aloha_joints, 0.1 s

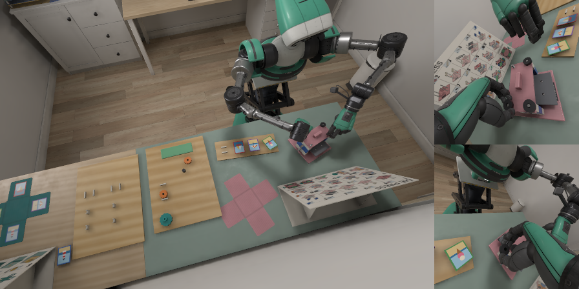R joints 107 35 -76 70 127 -107 -84, 517 -134 153, 0 0 -100, -66 75 1, 17, tips 15 30 124, 24 62 125, 6 63 125, -11 43 56, -22 42 51. L joints 129 45 -106 106 97 -54 20, 540 63 122, -1 2 -100, -73 68 1, 17, tips 17 -31 124, 24 -62 125, 6 -64 125, -10 -41 57, -22 -41 52. Torso joints 173. Base. Camera 887 -566 1021, -43 8 -90, 25 97 -4
[2.258, 0.779, -1.852, 1.850, 1.697, -0.937, 0.341, 0.18, 0.017, -0.031, 0.124, 0.024, -0.062, 0.125, 0.006, -0.064, 0.125, -0.010, -0.041, 0.057, -0.022, -0.041, 0.052, 1.872, 0.603, -1.327, 1.226, 2.220, -1.865, -1.462, 0.18, 0.015, 0.030, 0.124, 0.024, 0.062, 0.125, 0.006, 0.063, 0.125, -0.011, 0.043, 0.056, -0.022, 0.042, 0.051, 0.173, 0.000, 0.000, 0.000]

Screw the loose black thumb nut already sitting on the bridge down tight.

[2.045, 0.772, -1.614, 1.679, 1.944, -1.067, -0.299, 0.02, 0.016, -0.047, 0.118, 0.022, -0.056, 0.122, 0.006, -0.057, 0.122, -0.010, -0.042, 0.056, -0.022, -0.042, 0.051, 1.882, 0.601, -1.323, 1.222, 2.222, -1.872, -1.458, 0.02, 0.017, 0.048, 0.119, 0.022, 0.054, 0.122, 0.006, 0.055, 0.121, -0.011, 0.043, 0.056, -0.021, 0.041, 0.052, 0.170, 0.000, 0.000, 0.000]
